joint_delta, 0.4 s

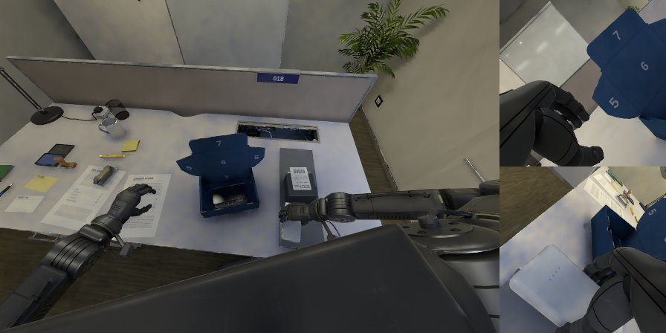R joints 22 79 -81 129 35 -19 2, 252 -211 828, 1 0 -100, 42 91 1, 62, tips 13 2 105, 17 77 106, 3 77 105, -11 77 102, -24 76 91. L joints -39 58 6 133 26 -15 22, 395 243 961, 47 -24 -85, -75 39 -53, 33, tips 13 -16 105, 17 -62 105, 4 -62 105, -10 -63 102, -23 -64 91. Torso joints 801. Base. Camera 120 -17 1459, 54 -13 -83, -23 -97 0

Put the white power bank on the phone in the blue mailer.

R422443640592246326880485t501531496i500486500m501491499r500495500l500500500 L500500500500500500500499t500500500i500500500m500500500r500500500l500500500 B500500500
